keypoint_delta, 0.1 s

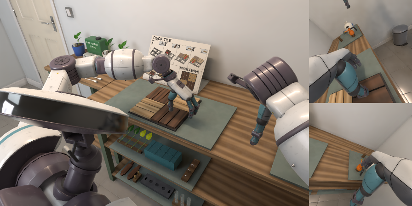R 327 477 504, 0 100 0, 86 0 51, 119, tips 21 -14 152, 30 130 154, 6 130 155. L 91 661 860, -3 100 2, -88 -4 48, 83, tips 22 -6 153, 30 -110 155, 5 -110 155. Base. Camera 753, -3 57 82, 100 6 0

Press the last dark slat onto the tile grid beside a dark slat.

R500499500t500500500i500500500m500500500 L475458513477500491525500505t500511500i500489500m500489500 B500500500
